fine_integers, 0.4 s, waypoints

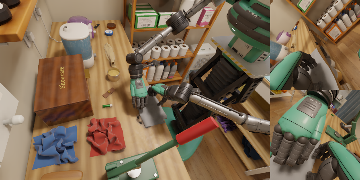R 459 7 38, -4 2 -100, 0 100 2, 45, tips 15 17 124, 21 77 126, 4 77 125, -13 78 122, -28 80 110. L 370 14 39, 17 -3 -98, 0 100 -3, 45, tips 15 -17 124, 21 -77 125, 4 -77 125, -13 -78 121, -28 -80 110. Base. Camera 647 362 614, -24 -58 -78, -96 27 10
45857,748,3830,7,-31056,-336,4530,1506,1694,12406,2099,7714,12552,422,7735,12502,-1251,7793,12185,-2772,8001,10952,37034,1400,3864,-93,29665,-454,4530,1533,-1672,12416,2095,-7694,12532,428,-7709,12525,-1256,-7814,12137,-2766,-8037,10962,0,0,0

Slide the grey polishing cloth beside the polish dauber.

45860,783,1278,60,-31055,-342,4546,1521,1638,12398,2097,7747,12579,421,7787,12504,-1253,7774,12183,-2769,7985,10953,36974,1381,1264,-89,29678,-474,4551,1545,-1644,12418,2092,-7708,12533,425,-7631,12525,-1258,-7795,12134,-2765,-8020,10963,1,-5,1
